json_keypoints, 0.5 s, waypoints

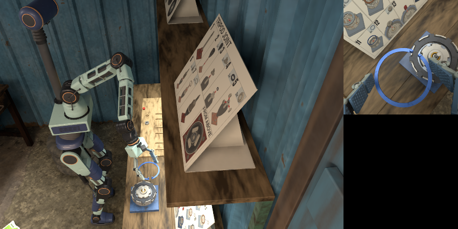R 424 -423 944, 34 -28 -90, -64 -77 1, 115. Base. Camera 434 -1378 2135, 9 75 -65, 99 -14 -2
{"arm": {"points": [384.1, -388.8, 1052.3, 467.5, -370.5, 944.1, 381.3, -475.1, 944.9]}, "base": [0.0, 0.0, 0.000]}

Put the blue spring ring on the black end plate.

{"arm": {"points": [350.6, -464.7, 1032.6, 433.8, -467.8, 926.5, 340.6, -548.1, 927.0]}, "base": [-0.1, 0.0, 0.000]}
